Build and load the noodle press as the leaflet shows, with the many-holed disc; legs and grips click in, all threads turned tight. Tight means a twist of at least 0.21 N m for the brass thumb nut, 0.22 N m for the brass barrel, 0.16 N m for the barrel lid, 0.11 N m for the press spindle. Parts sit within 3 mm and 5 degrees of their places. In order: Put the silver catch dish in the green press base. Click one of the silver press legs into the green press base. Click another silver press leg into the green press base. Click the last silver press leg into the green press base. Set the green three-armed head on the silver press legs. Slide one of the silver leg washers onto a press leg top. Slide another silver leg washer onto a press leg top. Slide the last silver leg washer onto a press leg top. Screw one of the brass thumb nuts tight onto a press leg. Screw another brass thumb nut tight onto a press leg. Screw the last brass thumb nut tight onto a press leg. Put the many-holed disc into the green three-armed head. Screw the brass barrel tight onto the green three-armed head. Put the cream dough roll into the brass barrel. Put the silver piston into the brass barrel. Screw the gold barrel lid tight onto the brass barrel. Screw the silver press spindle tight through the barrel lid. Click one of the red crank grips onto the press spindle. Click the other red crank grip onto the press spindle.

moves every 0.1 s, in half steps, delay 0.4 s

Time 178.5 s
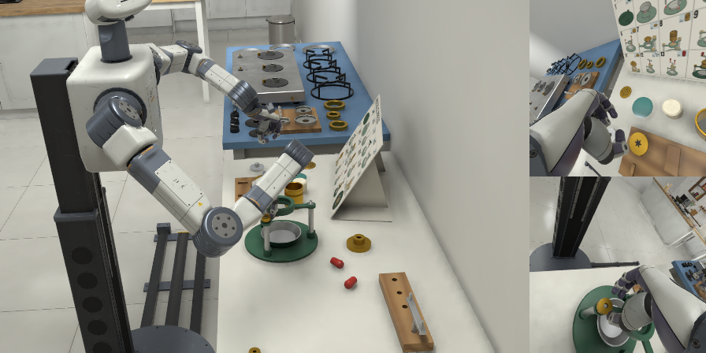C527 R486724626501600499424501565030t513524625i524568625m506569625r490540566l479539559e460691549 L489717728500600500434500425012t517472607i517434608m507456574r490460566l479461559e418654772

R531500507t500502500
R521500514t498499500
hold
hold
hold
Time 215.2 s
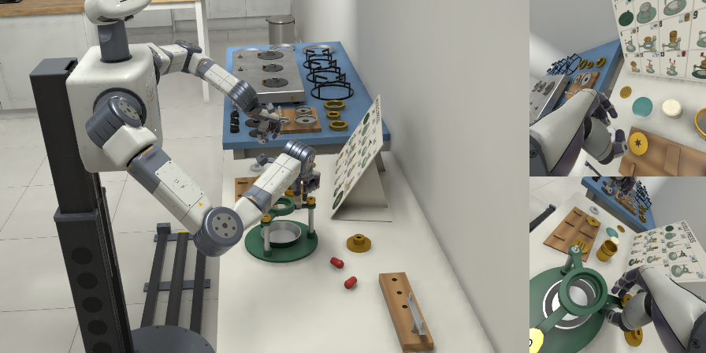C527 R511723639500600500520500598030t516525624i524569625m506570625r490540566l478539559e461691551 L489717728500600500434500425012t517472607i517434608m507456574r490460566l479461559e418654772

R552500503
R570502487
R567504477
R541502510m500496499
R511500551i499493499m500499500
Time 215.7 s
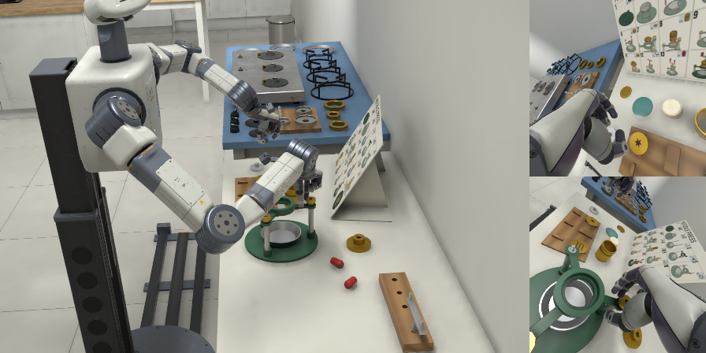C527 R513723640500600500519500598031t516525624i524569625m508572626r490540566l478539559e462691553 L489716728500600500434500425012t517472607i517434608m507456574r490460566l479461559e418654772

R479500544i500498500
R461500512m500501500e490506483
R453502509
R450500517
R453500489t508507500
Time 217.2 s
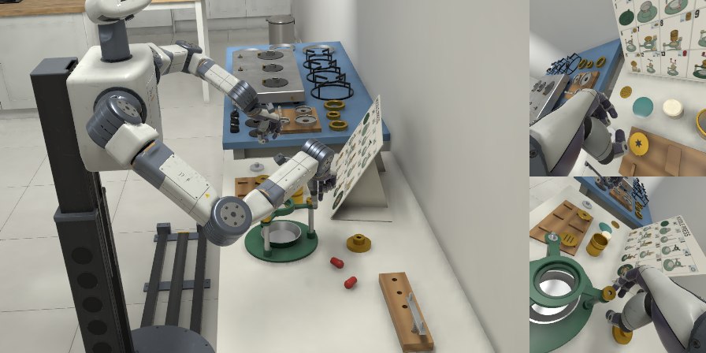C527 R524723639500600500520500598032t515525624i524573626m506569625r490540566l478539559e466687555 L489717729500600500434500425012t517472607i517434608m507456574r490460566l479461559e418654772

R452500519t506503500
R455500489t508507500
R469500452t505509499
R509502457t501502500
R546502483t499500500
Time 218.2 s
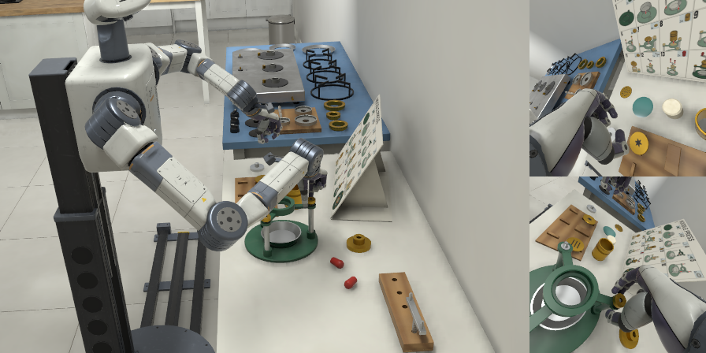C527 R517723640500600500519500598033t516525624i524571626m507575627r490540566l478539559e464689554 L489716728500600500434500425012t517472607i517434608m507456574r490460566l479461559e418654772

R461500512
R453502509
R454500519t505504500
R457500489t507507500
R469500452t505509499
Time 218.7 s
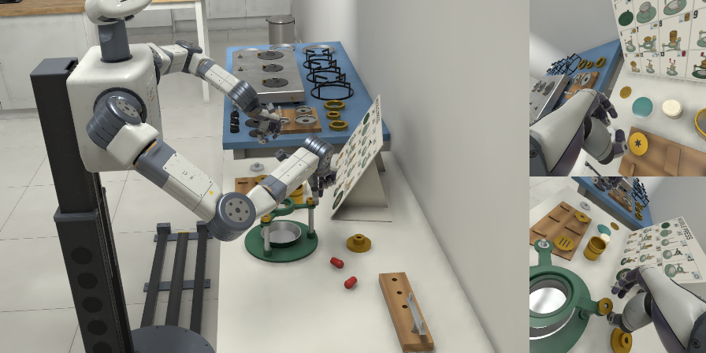C527 R522723645500600500520500598032t511522624i523569625m506569625r490540566l478539559e468687561 L489717728499600500434500425012t517472607i517434608m507456574r490460566l479461559e419654772

R507500456t501502500
R544500482t499500500
R566500485m499497499
R564502481m498493498
R543502515t499499500m499494498
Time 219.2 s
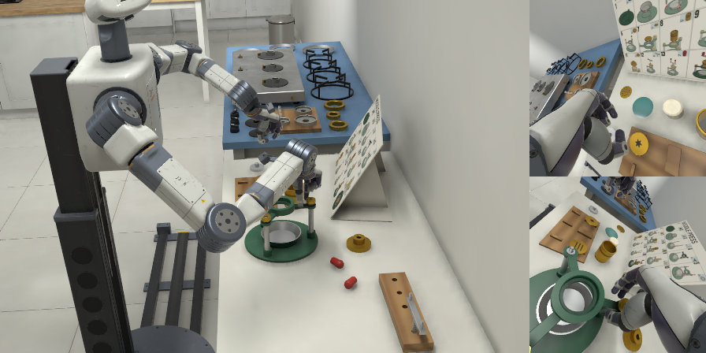C527 R512724641500600500520500598030t517525624i523569625m507570626r490540566l478539559e462690553 L489717729500600500434500425012t517472607i517434608m507456574r490460566l479461559e418654772

R513500552i499492499m500499500
R480498542i500498499
R461498512
R453500509i500501500m500501500
R456500521t505504500
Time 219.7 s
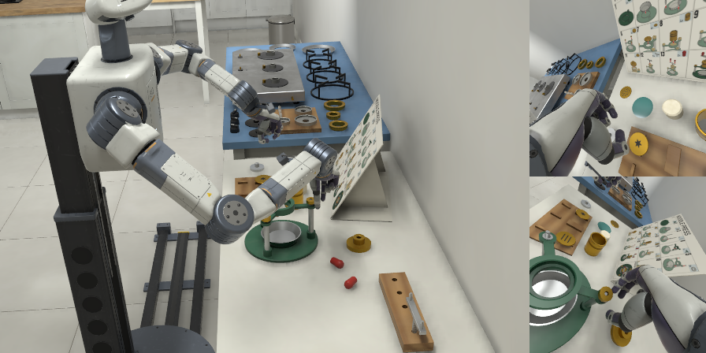C527 R524724642500600500520500598030t515525625i524570626m506568625r490540566l478539559e467687558 L489717728499600500434500425012t517472607i517434608m507456574r490460566l479461559e418654772

R474502503t507507500
R496502477t505509499
R515502471t501503499
R522500482t499500500
R517500494
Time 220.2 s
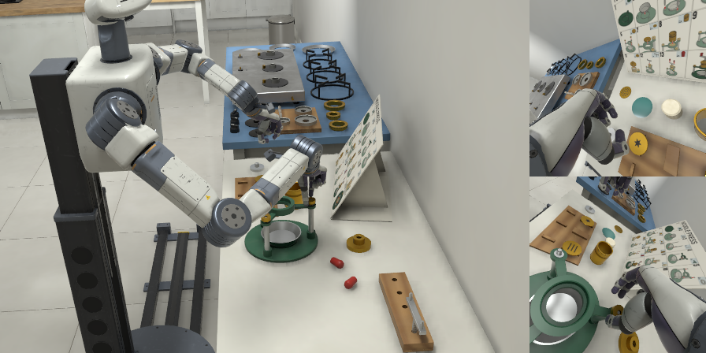C527 R515724647500600500520500598034t514521625i524569625m506569625r490540566l478539559e465690559 L489716728500600500434500425012t517472607i517434608m507456574r490460566l479461559e419654772

hold
hold
hold
hold
R502500500500504500500
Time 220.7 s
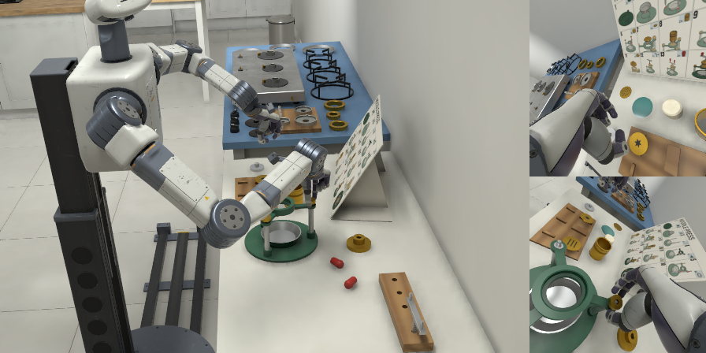C527 R518724642500600500520500598030t516525625i524569625m506570625r490540566l478539559e465689556 L489717728500600500434500425012t517472607i517434608m507456574r490460566l479461559e418654772

R504500502500506500500t499506500i500495500m500495500
R504500502
Rt500506500i500495500m500495500
Rt500500499i500495500m500495500
Ri500495500m500495500
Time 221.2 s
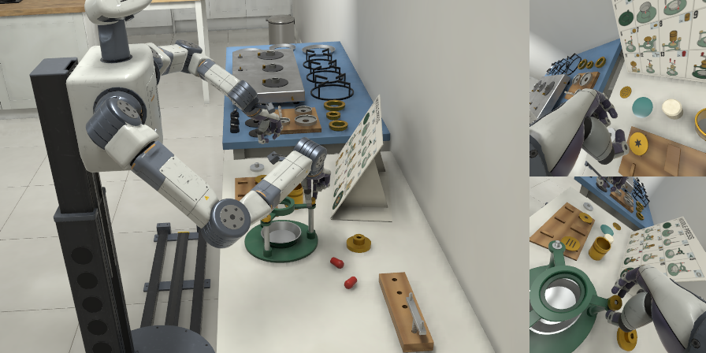C527 R518724642500600500521500598030t516525625i524569625m506569625r490540566l478539559e465689557 L489717728500600500434500425012t517472607i517434608m507456574r490460566l479461559e418654772

Rt500510497i499497499m500497498
Rt502528491i498491496m500491495r500501498l501501498
Rt504542482i497484493m499485492r500500497
R500498500500504500500t505544478i497481492m499482491l501501497
R502498502500516500500t504542479m499481491r500500497
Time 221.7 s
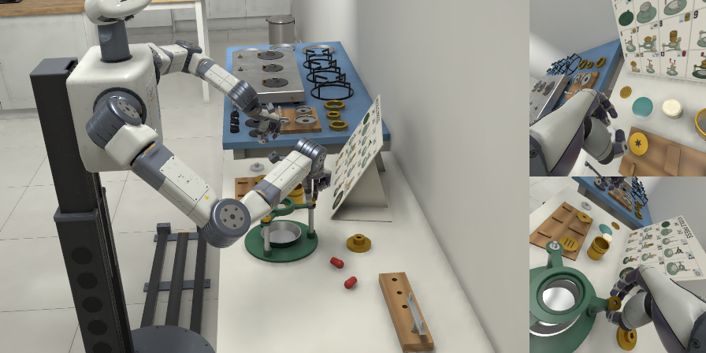C527 R519724643500600500522500597023t516526625i524563626m506563626r490540566l478539559e465689557 L489717728500600500434500425012t517472607i517434608m507456574r490460566l479461559e418654772

R502498502500528500500r500500497l500500498
R502498502502536500500r500500497l500500498
R502498502502538498500r500500497l500500498
R502498502500536498500
R502498502500536500500r500501497l500501498e492508501
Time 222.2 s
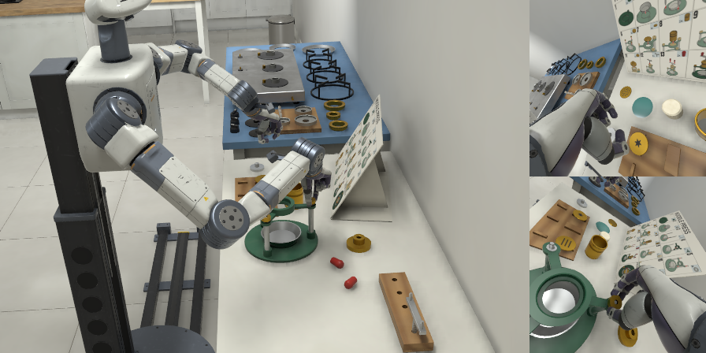C527 R518724642500600500530501595018t516530624i523562625m506563625r490540562l479540556e464690556 L489717728500600500434500425012t517472607i517434608m507456574r490460566l479461559e418654772

R504498502500538500500
R504498502500538500500
R504498502500538500500m499481490r500501498l500501498
R504498502500538498500
R504498502500536498500
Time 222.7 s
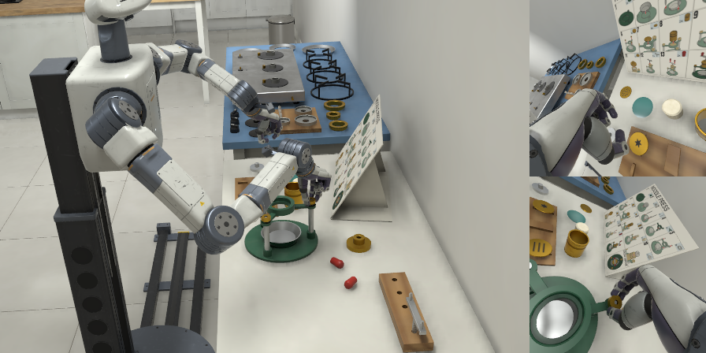C527 R518724642500600500559500580018t516530624i523562625m506563625r490541558l478540553e461693556 L489717728500600500434500425012t517472607i517434608m507456574r490460566l479461559e418654772

R504498502500536500500t503541479r499502499
R504498502500538500500
R504498502500538498500
R504498500500538498500
R504498500500536500500
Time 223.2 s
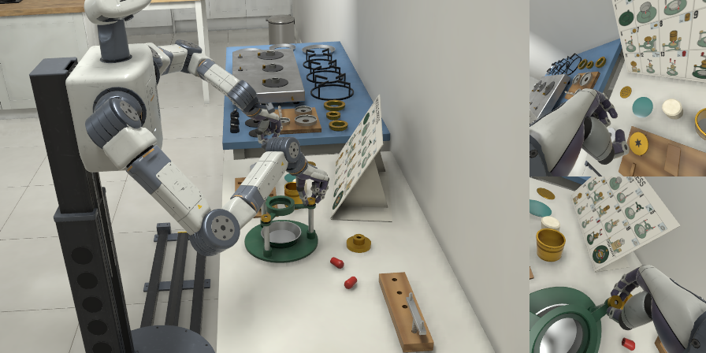C527 R518724643500600500583500556018t516530624i523562625m504562624r490542556l478542551e458697559 L489717728500600500434500425012t517472607i517434608m507456574r490460566l479461559e418654772

R504498500500536500500
R504498500498538498500
R504498500498538498500
R504498500500536500500
R506498501500536500500
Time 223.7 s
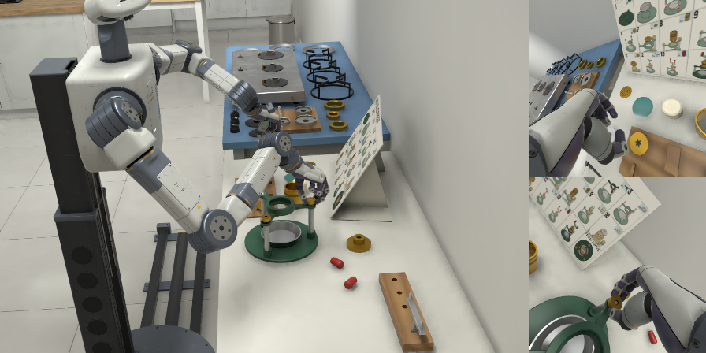C527 R518724643499600500596500528018t514530624i523562625m503563624r490543556l478542551e455701567 L489717728500600500434500425012t517472607i517434608m507456574r490460566l479461559e418654772

R506498501500538500500e504500535
R504498498500538498500
R504498498498538498500
R504498498498538500500
R504498498500538500500t509541480i497481492
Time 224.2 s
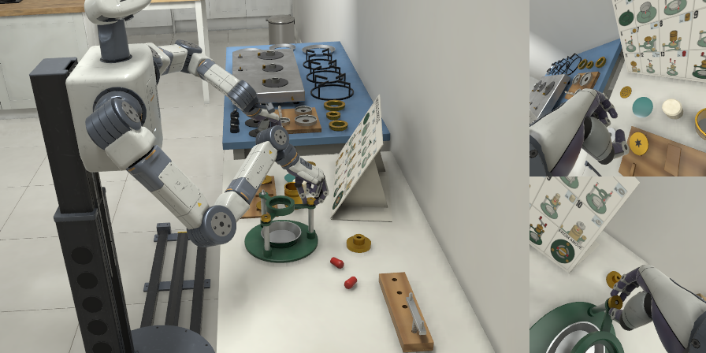C527 R518724643499600500600501492017t511531624i523562625m503563624r490543556l478542551e454703576 L489717728500600500434500425012t517472607i517434608m507456574r490460566l479461559e418654772

R504498498500538500500
R504498498500534500500e511488525
R504498498500522500500
hold
Rt510541479m502481491
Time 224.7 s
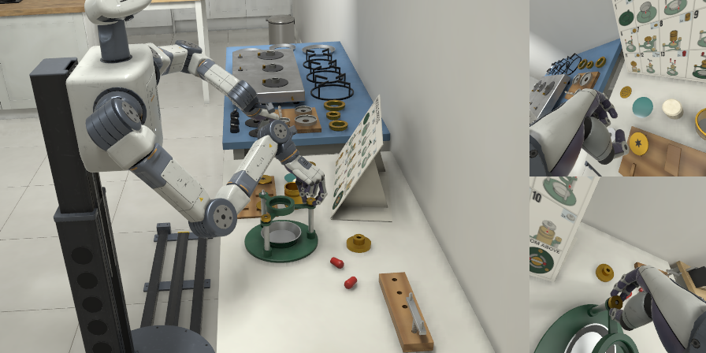C527 R519724643500600500591500459017t511531624i523562625m503563624r490543556l478542551e454703585 L489717728500600500434500425012t517472607i517434608m507456574r490460566l479461559e418654772

hold
Rt507532486i498485494m502485493
R502498500t502512497i499495498m500495498e507494495
R502500500t499499500i500501500m499501500e511492491
Rt499497500i499503500m499503500
R500500500t500496500i500505500m499505500
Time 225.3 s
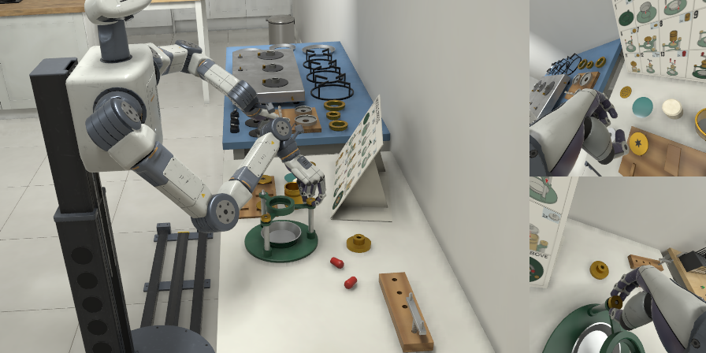C527 R519724643499600500585501447017t512531624i523562625m504563624r490543556l478542551e455702589 L489717728500600500434500425012t517472607i517434608m507456574r490460566l479461559e418654772

Rt502487499i500515500m501515500r500498504l500498504
Rt504488499m502513500l500499503
R500500500500496500500t503492500i500507500m503506500r500498507l501498506
R500500498500472500500t502499500r500500504l501500503
R500500496500444500500i500499501r500500502l500500503
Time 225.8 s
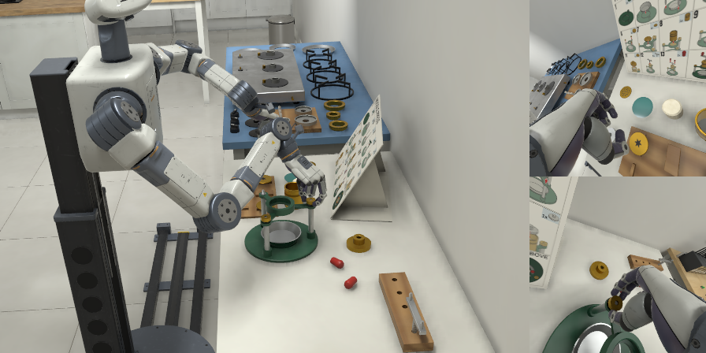C527 R519724643500600500585500447024t511527624i523565625m503566625r490543556l478542551e456701588 L489717728500600500434500425012t517472607i517434608m507456574r490460566l479461559e418654772

R500498496500430500500r500500502l500500502
R500498498502426502500r500500502
R500500500502428500500t500501501e508488426
R500500500502426500500r500500502l501500501
R500500500502426500500
